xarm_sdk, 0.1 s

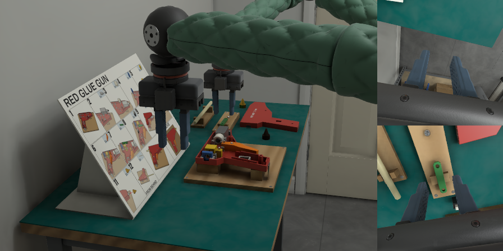R 719 -169 66, 0 0 -100, -99 16 0, 37. L 757 429 213, 0 0 -100, -99 13 0, 32. Base. Camera 574 1326 594, 16 -92 -36, -99 -16 -3
right.set_servo_cartesian([718.9, -169.4, 65.8, 179.9, -0.2, -99.2])
right.set_gripper_position(285)
left.set_servo_cartesian([756.8, 428.7, 212.6, 180.0, 0.1, -97.5])
left.set_gripper_position(248)
base.move(0.0, 0.0, 0.0)

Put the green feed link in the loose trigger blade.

right.set_servo_cartesian([718.8, -170.0, 52.9, 179.8, -0.2, -99.2])
right.set_gripper_position(216)
left.set_servo_cartesian([756.9, 428.9, 212.6, 180.0, 0.1, -97.5])
